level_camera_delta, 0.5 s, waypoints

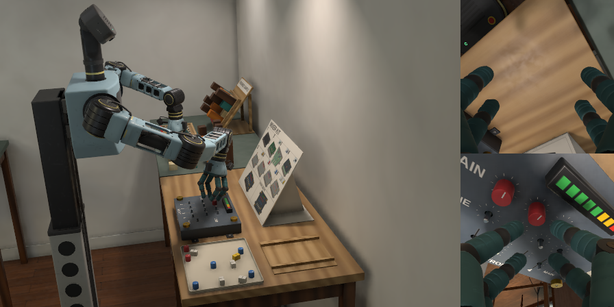R -106 818 1815, -22 94 -24, 76 1 -65, 23, tips 19 -20 131, 19 20 131, -19 19 131, -19 -19 131. L -252 746 2149, 0 100 0, 44 0 90, 80, tips 19 48 131, 19 -48 131, -19 -47 131, -19 47 131. Base. Camera 902, -2 34 94, 100 4 0

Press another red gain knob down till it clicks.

R506496496500500500482t500510500i500490500m500490500r500507500 L500500499500501499499t500500500i500500500m500500500r500500500 B500500500
